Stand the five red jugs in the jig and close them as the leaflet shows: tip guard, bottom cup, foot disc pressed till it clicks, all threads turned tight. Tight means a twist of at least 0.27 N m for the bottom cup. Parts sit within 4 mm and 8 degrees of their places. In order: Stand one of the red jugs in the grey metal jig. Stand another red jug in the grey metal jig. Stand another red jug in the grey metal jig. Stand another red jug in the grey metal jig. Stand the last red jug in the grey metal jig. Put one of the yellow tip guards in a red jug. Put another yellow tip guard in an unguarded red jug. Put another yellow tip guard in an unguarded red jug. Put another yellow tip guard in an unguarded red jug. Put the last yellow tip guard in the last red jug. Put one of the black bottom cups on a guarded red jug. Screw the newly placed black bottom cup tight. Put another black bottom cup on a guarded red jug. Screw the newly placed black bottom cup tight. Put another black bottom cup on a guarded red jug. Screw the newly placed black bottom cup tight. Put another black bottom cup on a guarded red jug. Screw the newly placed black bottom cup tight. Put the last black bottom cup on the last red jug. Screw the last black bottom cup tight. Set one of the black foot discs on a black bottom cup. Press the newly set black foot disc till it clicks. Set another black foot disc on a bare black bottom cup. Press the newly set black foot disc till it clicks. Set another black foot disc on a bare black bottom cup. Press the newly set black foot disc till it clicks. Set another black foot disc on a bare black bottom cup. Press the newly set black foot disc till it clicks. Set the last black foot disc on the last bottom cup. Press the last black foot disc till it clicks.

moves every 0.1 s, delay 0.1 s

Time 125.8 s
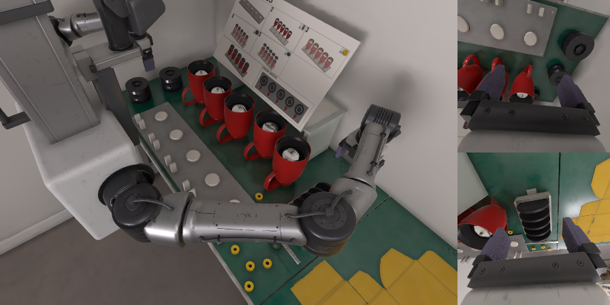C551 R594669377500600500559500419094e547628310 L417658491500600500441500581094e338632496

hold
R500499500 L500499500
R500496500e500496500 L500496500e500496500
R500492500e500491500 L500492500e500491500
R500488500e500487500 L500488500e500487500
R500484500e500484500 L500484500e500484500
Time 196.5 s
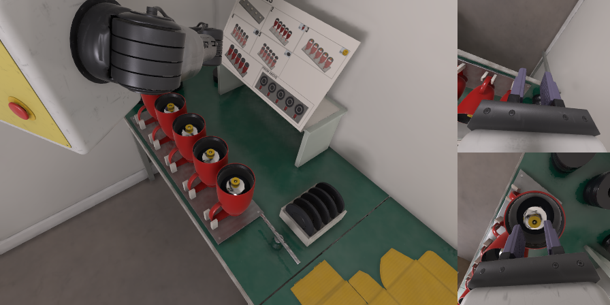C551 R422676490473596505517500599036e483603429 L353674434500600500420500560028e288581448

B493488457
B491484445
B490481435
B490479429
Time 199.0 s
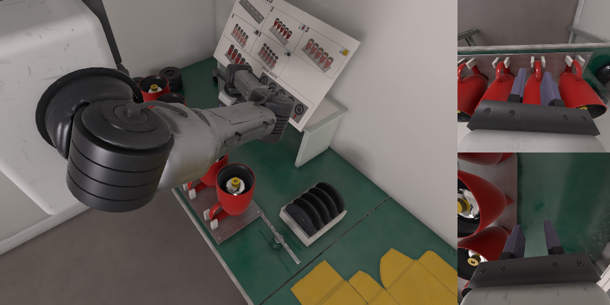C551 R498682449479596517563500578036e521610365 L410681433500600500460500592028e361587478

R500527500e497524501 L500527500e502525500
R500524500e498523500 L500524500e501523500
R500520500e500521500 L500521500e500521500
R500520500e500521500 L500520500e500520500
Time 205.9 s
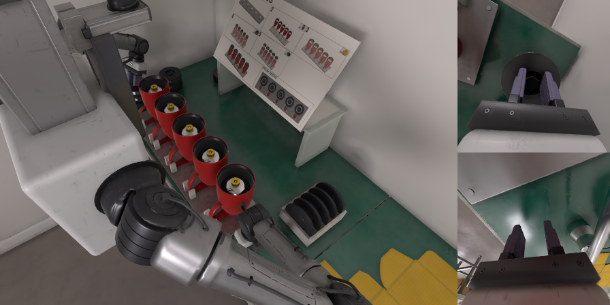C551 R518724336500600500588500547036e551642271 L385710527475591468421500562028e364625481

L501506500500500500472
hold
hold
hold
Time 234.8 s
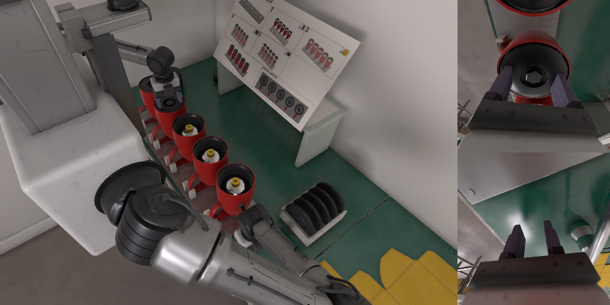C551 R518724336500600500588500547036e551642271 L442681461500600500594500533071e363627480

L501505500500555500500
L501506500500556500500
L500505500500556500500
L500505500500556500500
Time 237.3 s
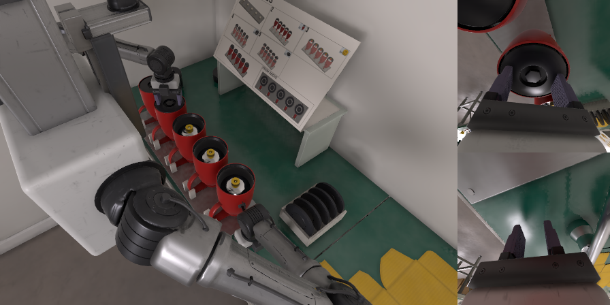C551 R518724336500600500588500547036e551642271 L442681461500600500600500509071e363627480

L500500500500442500500e501498500
L500500500500441501500
L500500500500441501500
L500500500500441500500
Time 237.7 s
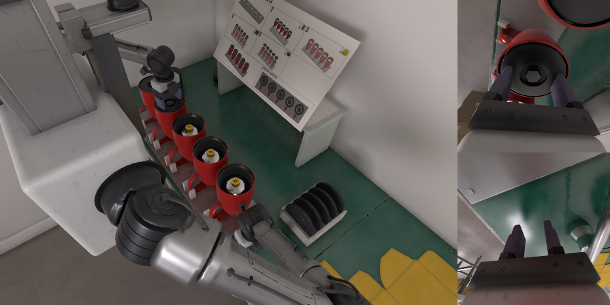C551 R518724336500600500588500547036e551642271 L442681461500600500548500588071e363627480

L500500500500442500500
L500500500500442501500
L500500500500441501500
L500500500500441500500
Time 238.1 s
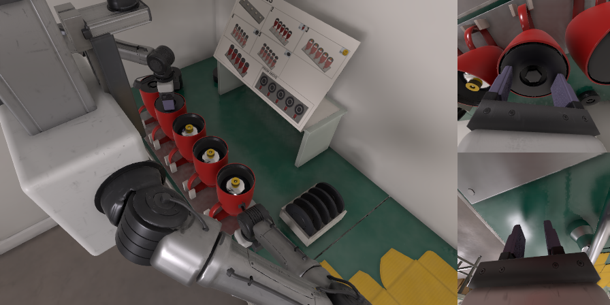C551 R518724336500600500588500547036e551642271 L442681461500600500465500594071e363628479

L500501500500443500500
L500500500500453500500
L500501500500466500500
L500504500500481500500
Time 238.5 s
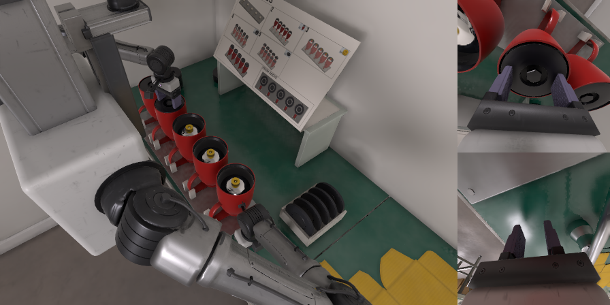C551 R518724336500600500588500547036e551642271 L442681461500600500415501553071e362629479

L500507500500495500500
L500505499500508500500
L500505499500519500500
L500505499500534500500
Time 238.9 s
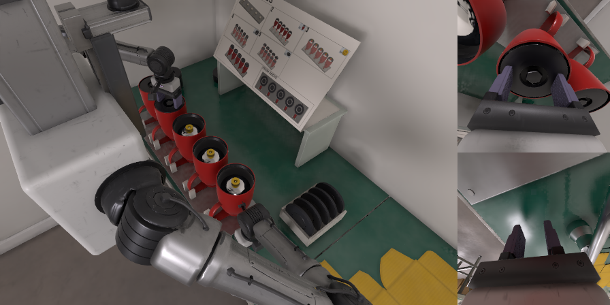C551 R518724336500600500588500547036e551642271 L442681461500600500416500555071e362629479

L500505499499546500500
L500505499499552500500
L499506499500554500500
L499506499500554500500e501497501
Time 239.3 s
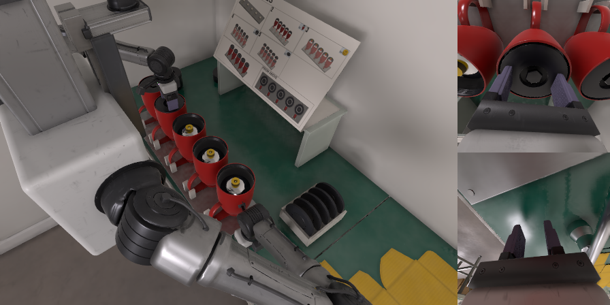C551 R518724336500600500588500547036e551642271 L442682461500600500472500596071e363629479

L499505500499553500500e501496501
L499505500499553500500e500497501
L499506500500553500500
L499506500500553500500
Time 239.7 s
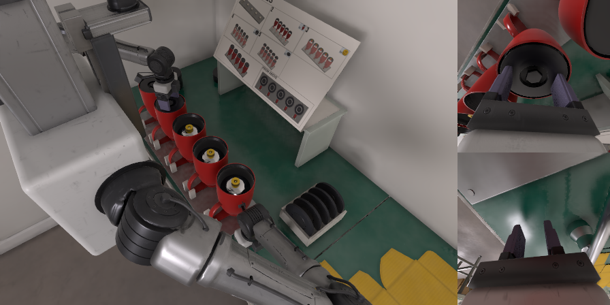C551 R518724336500600500588500547036e551642271 L442682461500600500547500588071e363627480

L499506500500553500500
L499506500500554500500
L500506500500553500500
L500506500500553500500
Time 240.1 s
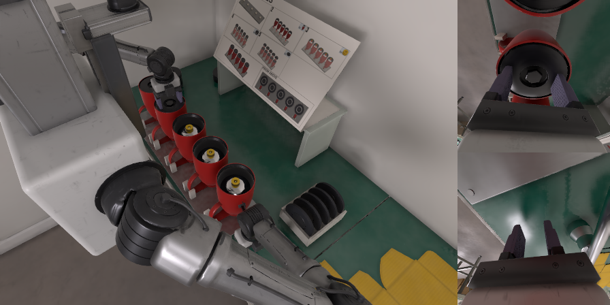C551 R518724336500600500588500547036e551642271 L442682461500600500592500540071e363627480

L500506501500553500500
L500506501500553500500
L500506501500553500500
L500506500500553500500
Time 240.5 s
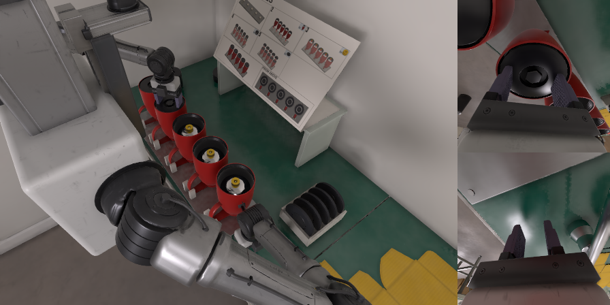C551 R518724336500600500588500547036e551642271 L442682461500600500590500456071e363626480

L501506500500552500500
L501506500500548500500
L501506500500543500500
L501507500500535500500
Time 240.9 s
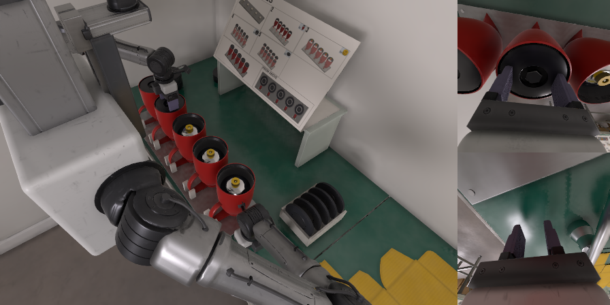C551 R517724336500600500588500547036e551642271 L442682461500600500548500412071e363626480

L501507500500528500500
L501508500500521500500
L501508500500516500500
L501508500500513500500
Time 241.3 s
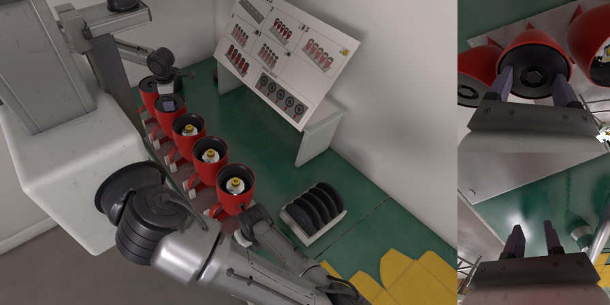C551 R517724336500600500588500547036e551642271 L441682461500600500514500401071e363626480

L501509500500511500500
L500509500500510500500
L500509500500510500500
L500509500500509500500
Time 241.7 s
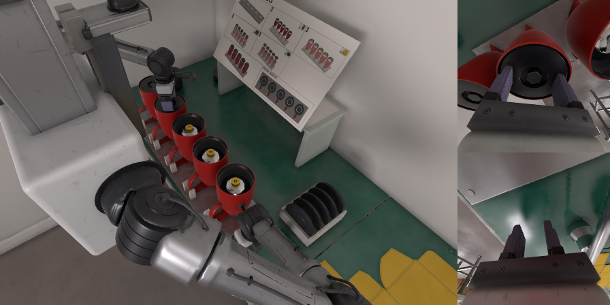C551 R518724336500600500588500547036e551642271 L442682461500600500501500400071e363626480

L500509500500509500500
L500509500500509500500
L500509500500509500500
L500509499500507500500
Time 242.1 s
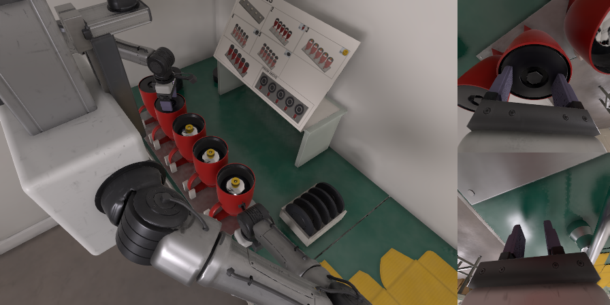C551 R518724336500600500588500547036e551642271 L442682461500600500491500400071e363626480

hold
hold
L500504499
L500499499
L500489499
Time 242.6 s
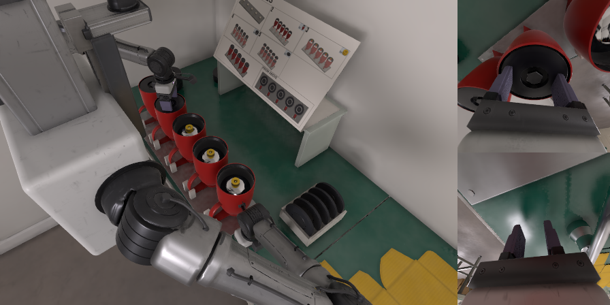C551 R518724336500600500588500547036e551642271 L442682461500600500488500401071e363626480

L500480500500502500500
L500480501
L500487500
L500494499
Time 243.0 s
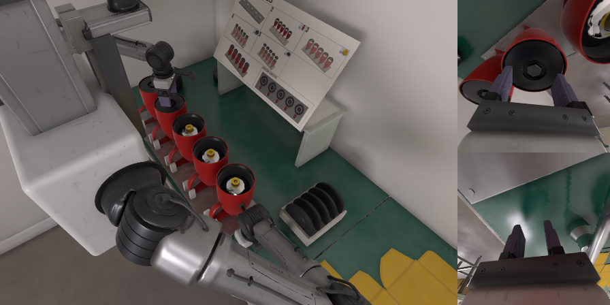C551 R518724336500600500588500547036e551642270 L442675461500600500487501401071e363623480

hold
hold
hold
Le501495501
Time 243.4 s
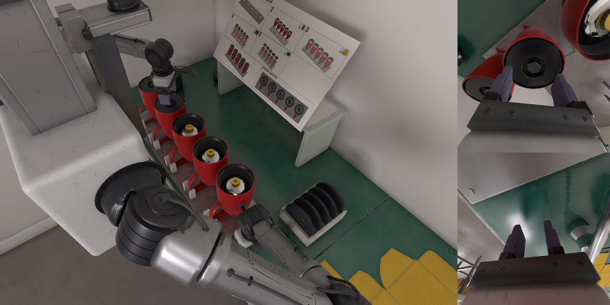C551 R518724336500600500588500547036e551642270 L442674461500600500486500401071e363623480

Le502490502
hold
Le501489502
hold
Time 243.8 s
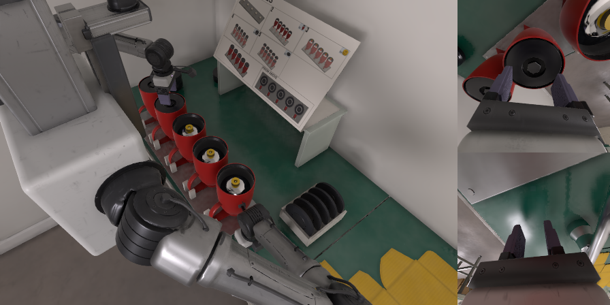C551 R518724336500600500588500547036e551642271 L442674461500600500486500401071e363621481

L500499501e501489502
Le501489502
hold
Le503493501
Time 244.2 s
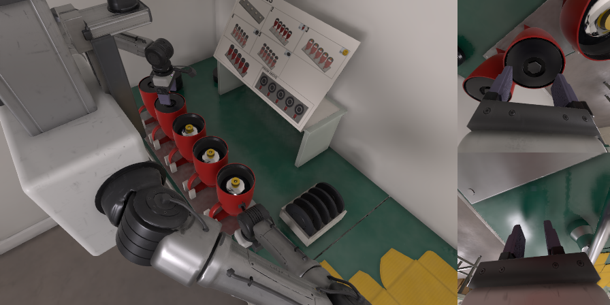C551 R518724336500600500588500547036e551642270 L442674461500600500486500401071e364616482

Le503490502
Le504488502
hold
Le503491502
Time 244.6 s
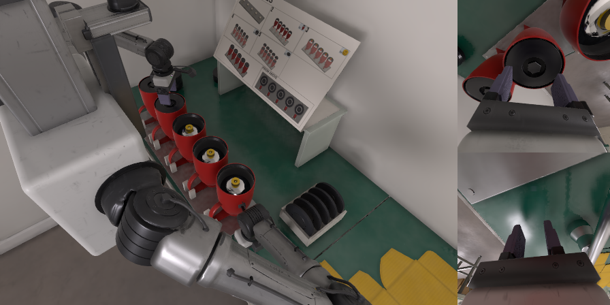C551 R518724336500600500588500547036e551642271 L442674461500600500486500401071e365612482

Le504489502
Re501499501 Le503488501
Re501500500 Le503489501
hold
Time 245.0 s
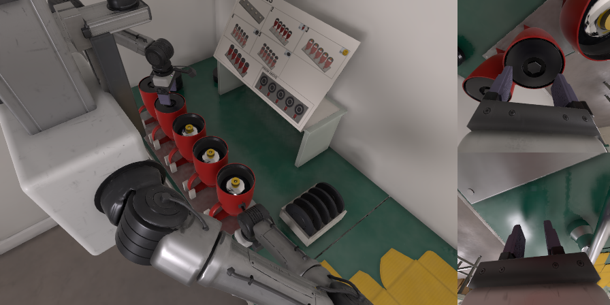C551 R518725336500600500588500547036e551642271 L442674461500600500486500401071e366608483

Le503494500
hold
L500500501
hold
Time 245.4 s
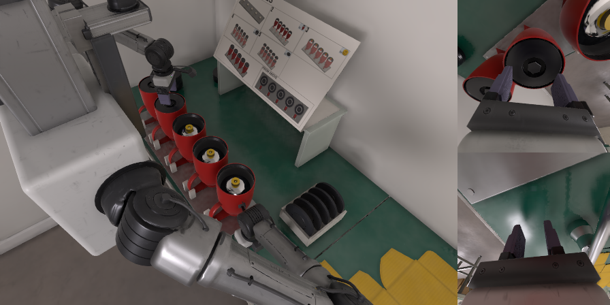C551 R518724336500600500588500547036e551642271 L442674461500600500486500401071e367605483

L499500500
L499500501500499501500
L499500508501494501500
L499500518502486502460
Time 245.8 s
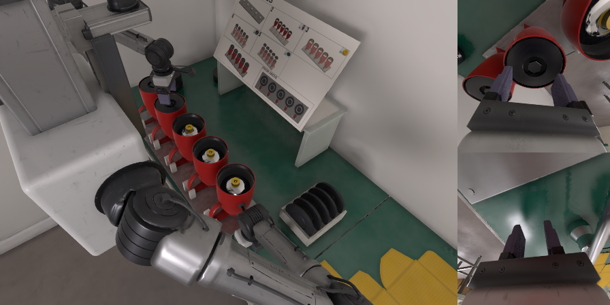C551 R518724336500600500588500547036e551642271 L442674462500600500488500401071e366605483

L498500534504475502460
L498500547506465503460
L496501555507458503500
L495503558508455503461
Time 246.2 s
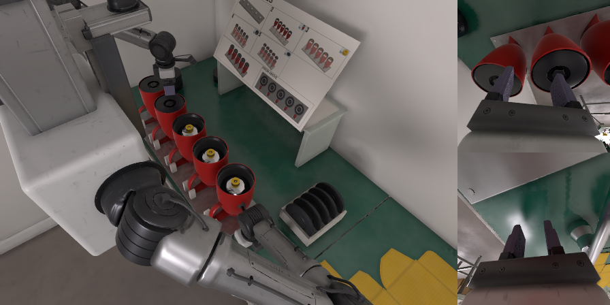C551 R518724336500600500588500547036e551642271 L440674480494600506536508407058e365606482

L493505559510454502500e506498502
L492507559511454501500e509498503
L492511557512455499500e512500504
L492517555513455499500e513506505
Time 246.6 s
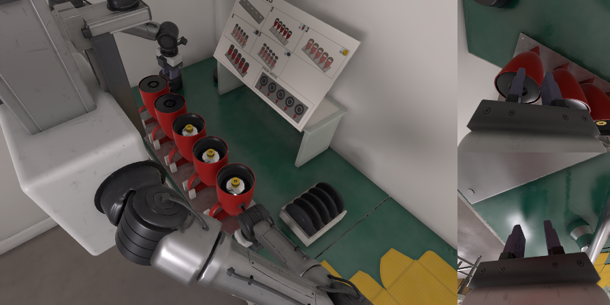C551 R518724336500600500588500547036e551642271 L437677502487598512581518445028e367606483

L492521553514455498500
L492525552515456497500
L492529551516456496500
L492532549516457496500
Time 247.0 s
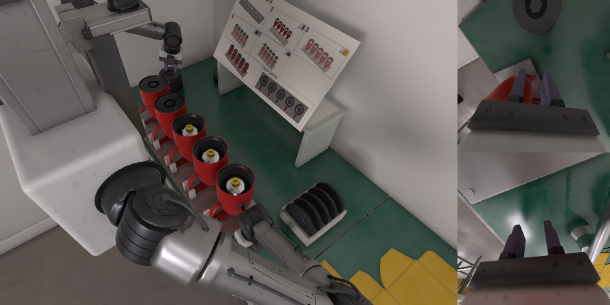C551 R518724336500600500588500547036e551642271 L433688527478595521597518518028e377610486

L493532545516459495500
L495529540516464494500e529515504
L496522529512474495500e524511503
L498513518508484497500
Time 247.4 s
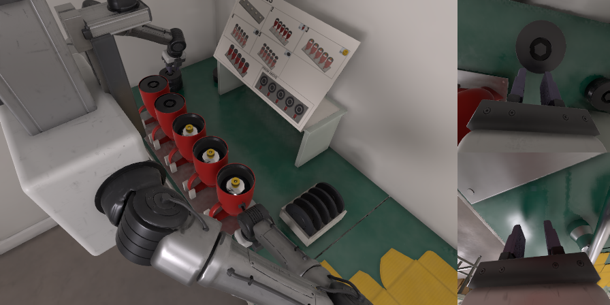C551 R518724336500600500588500547036e551642271 L430700544472592526575504566028e388616488

L499506509504493499500
hold
hold
L500500501
L497502503
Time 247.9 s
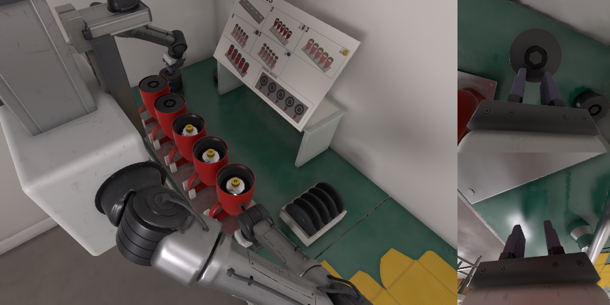C551 R518724336500600500588500547036e551642271 L430701546471592528570501571028e390617488

L494505506
L489509512
L486513516
L486515516
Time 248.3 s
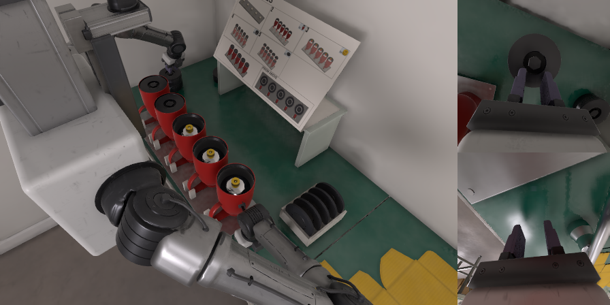C551 R518724336500600500588500547036e551642271 L427704550471592528570501571028e391619488

L489514512
L493511507
L497508503
L500506500
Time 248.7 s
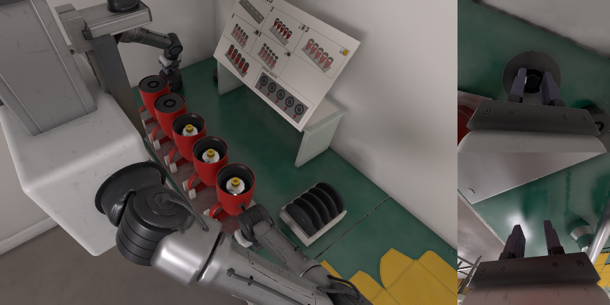C551 R518724336500600500588500547036e551642271 L423709554471592528570501571028e393623488

L501504500500500500472
hold
hold
L500502499
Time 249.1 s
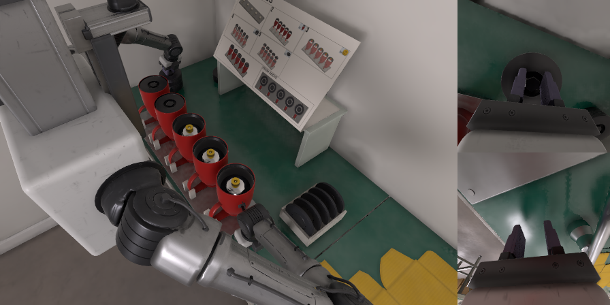C551 R518724336500600500588500547036e551642271 L423711554471592528570500571026e394624487

hold
hold
L500501499
L500499498
L502493496
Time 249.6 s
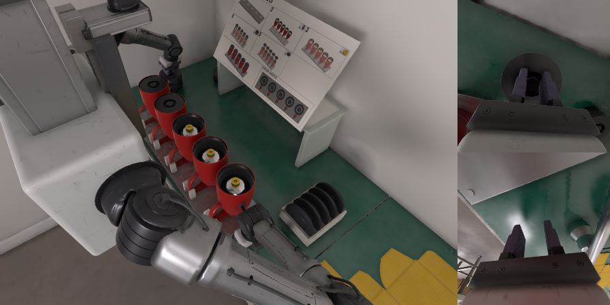C551 R518724336500600500588500547036e551642271 L423711554472592528570500571024e393624487

L509482484
L518471471500499499500
L524465460499499499500e480474500
L528462454498500499500e485476500
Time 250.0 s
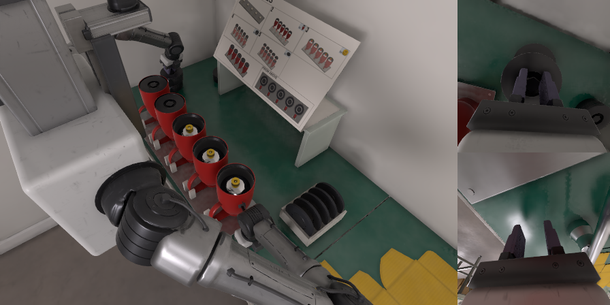C551 R518724336500600500588500547036e551642271 L428702546472592528570500571024e387616488

L529462451498500499500e487480499
L529462450498500499500e492485500
L527464450498500499500e496487499
L526465448e500488500
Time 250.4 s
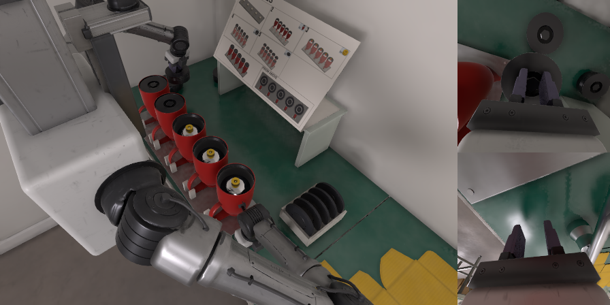C551 R518724336500600500588500547036e551642271 L439688527473593527570500571024e383610487

L523467445498499499500e503488500
L521469443e503488500
L518472441498500499500e507491501
Re499499499 L517474440e512490500
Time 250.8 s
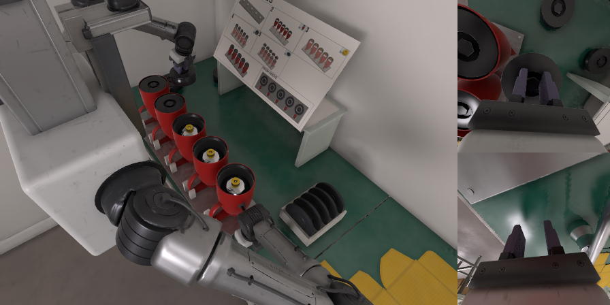C551 R518725336500600500588500547036e551642271 L450672502475594525570500571024e384604487

L517478438498500499500e517489502
L515484437e522492502
L513489436498500499500e529493501
L513496435498500499500e535496501
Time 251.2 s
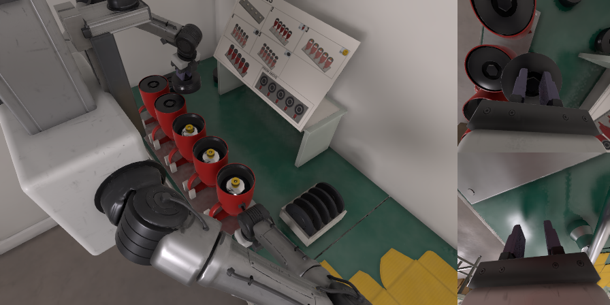C551 R518724336500600500588500547036e551642271 L456664479477594524570500571024e390601488

L512501433498500499500e542498500
L511505433498500499500e549500497
L510507434498499499500e555502493
L509507438498499499500
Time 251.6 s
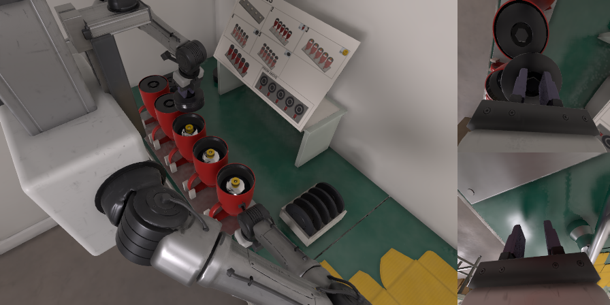C551 R518724336500600500588500547036e551642270 L461664451478595522571500571024e407600488

L507505453
L505504470
L502502485499500500500
hold
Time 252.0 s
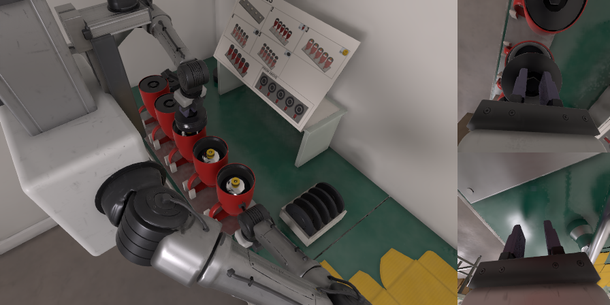C551 R518724336500600500588500547036e551642271 L464666431479596521570500571024e427601484

hold
hold
L499501502
L496502504
